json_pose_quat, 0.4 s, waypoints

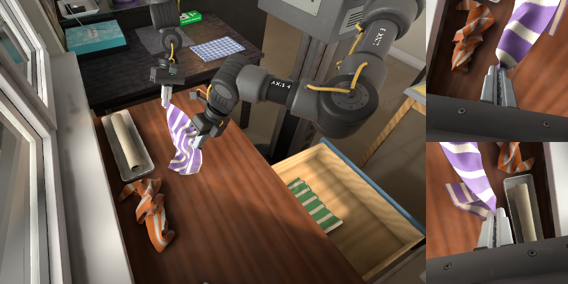R 597 -67 1045, 37 32 -87, 92 -4 38, 2. L 583 157 1035, 40 -14 -90, -91 -15 -38, 3. Camera 783 602 1606, -32 -57 -76, -86 51 -1
{"right": {"position": [0.597, -0.067, 1.045], "rotation": [0.022, 0.677, 0.691, 0.254], "gripper": 0.002}, "left": {"position": [0.583, 0.157, 1.035], "rotation": [0.082, -0.732, 0.645, -0.203], "gripper": 0.003}}

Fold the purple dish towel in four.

{"right": {"position": [0.606, -0.063, 1.077], "rotation": [0.045, 0.670, 0.691, 0.267], "gripper": 0.000}, "left": {"position": [0.602, 0.164, 1.071], "rotation": [0.085, -0.702, 0.669, -0.228], "gripper": 0.006}}
